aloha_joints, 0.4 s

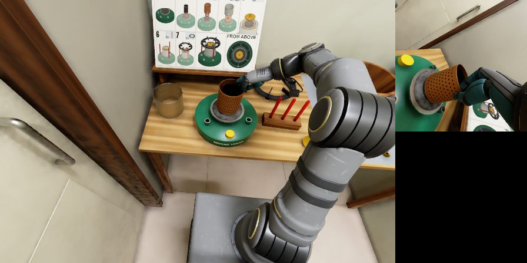R joints 18 24 6 90 53 78 -133, 509 53 910, 29 27 -92, -16 96 24, 0, tips 12 35 104, 18 42 105, 3 46 104. Torso joints 405. Base. Head 6 56. Camera 10 166 1364, 55 6 -83, 10 -99 0
[0.313, 0.413, 0.103, 1.563, 0.926, 1.359, -2.328, 0.00, 0.012, 0.035, 0.104, 0.018, 0.042, 0.105, 0.003, 0.046, 0.104, 0.405, 0.000, 0.000, 0.000, 0.103, 0.983]

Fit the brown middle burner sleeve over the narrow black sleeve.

[0.335, 0.462, 0.103, 1.527, 0.948, 1.406, -2.321, 0.00, 0.018, 0.063, 0.087, 0.015, 0.017, 0.090, 0.004, 0.038, 0.100, 0.405, 0.000, 0.000, -0.001, 0.104, 0.983]
